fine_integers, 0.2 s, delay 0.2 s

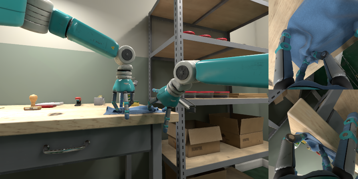R 640 186 914, 51 61 -60, -71 70 10, 48, tips 0 -30 123, 96 0 109, 0 31 123, -96 0 109. L 552 300 912, 12 9 -99, 66 -75 1, 0, tips 0 1 121, 78 0 121, 0 -12 121, -78 0 121. Camera 157 41 975, 88 47 5, 47 -88 0
63990,18634,91355,-8269,21127,5448,4798,0,-3048,12310,9626,0,10856,0,3090,12339,-9615,0,10866,55167,30013,91201,-28921,-10992,-2216,0,0,142,12090,7832,0,12112,0,-1157,12131,-7833,0,12112

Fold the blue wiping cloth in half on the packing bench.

63957,18668,91000,-8280,21204,5456,4815,0,-3144,12333,9672,0,10812,0,3060,12338,-9644,0,10839,55110,30213,91109,-28975,-11024,-2355,173,0,1119,12195,9191,0,11205,0,-1046,12185,-9191,0,11205
